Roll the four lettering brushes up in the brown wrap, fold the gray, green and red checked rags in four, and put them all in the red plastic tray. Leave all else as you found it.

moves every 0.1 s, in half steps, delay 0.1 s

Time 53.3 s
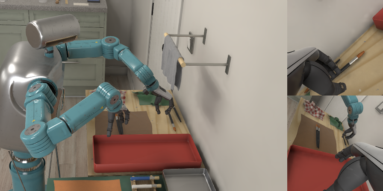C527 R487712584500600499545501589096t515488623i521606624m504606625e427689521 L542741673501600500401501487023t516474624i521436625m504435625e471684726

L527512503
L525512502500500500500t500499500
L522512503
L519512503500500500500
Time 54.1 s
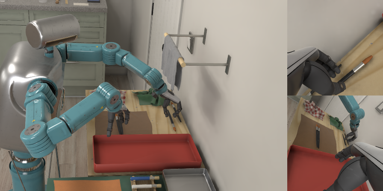C527 R487712584500600500545501589096t515488623i521606624m504606625e427689521 L551745674500600500401500486022t515472624i521434625m504434625e472689719

L507506500
L504502501
hold
hold
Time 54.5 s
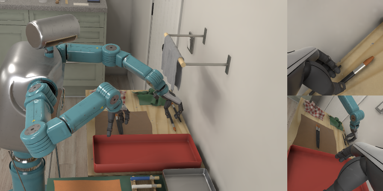C527 R487712584500600500545501589096t515488623i521606624m504606625e427689521 L552746674501600500401501486022t515472624i521434625m504434625e472690718

hold
L500502500
L500504500
L500508500
L500510500
L500510500
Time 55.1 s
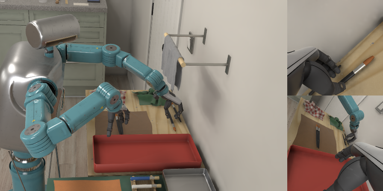C527 R487712584500600500545501589096t515488623i521606624m504606625e427689521 L552747674501600500401501486022t515472624i521434625m504434625e472691718

L498512499
L498512499
L500512500
L500512500
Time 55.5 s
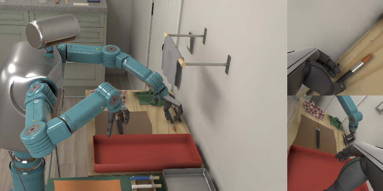C527 R487712584500600500545501589096t515488623i521606624m504606625e427689521 L552750674501600500401501486022t515472624i521434625m504434625e472692718

L500510500501500498500
L500508500
L500500500500500500500
hold
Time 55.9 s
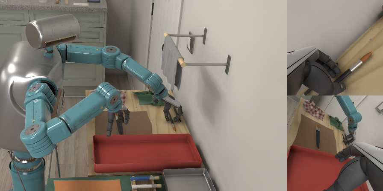C527 R487711584500600500545501589096t515488623i521606624m504606625e426689521 L552751674501600500401501486022t515472624i521434625m504434625e472693718

hold
hold
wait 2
Lt500495500i500504500m500505500
hold
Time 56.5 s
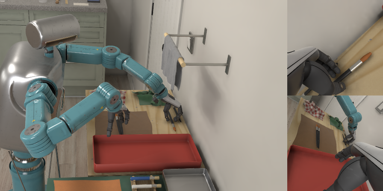C527 R487712584500600500545501589096t515488623i521606624m504606625e427689521 L552751674501600500401501486021t515471624i521435625m504435625e472693718

hold
Lt500495500i500504500m500505500
Lt500496500i500504500m500505500
Lt500496500m500505500
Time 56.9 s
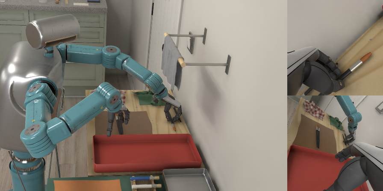C527 R487711584500600500545501589096t515488623i521606624m504606625e427689521 L552751674501600500401501486010t515466624i521440625m504442625e472693718

Lt500495500i500504500m500505500
L500502500t500500499i500504501m500499500
Lt500500499i500504500m500499499
L500504500t500497499i500501500m500502499
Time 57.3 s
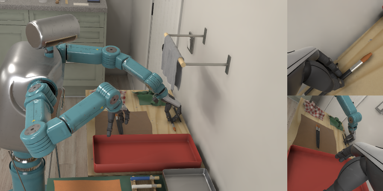C527 R487712584500600500545501589096t515488623i521606624m504606625e427689521 L552751674501600500401501486008t515465624i521443626m504442626e472692718

Lt501492498i500502498m500505499
L500504500t501489498i500503498
Lt501490498
Lt501492498
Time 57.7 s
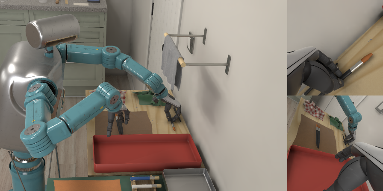C527 R487711584500600500545501589096t515488623i521606624m504606625e426688521 L552751674501600500401501486005t515464625i521444625m504443626e472693718

Lt501492498
Lm501505498
hold
L500504500
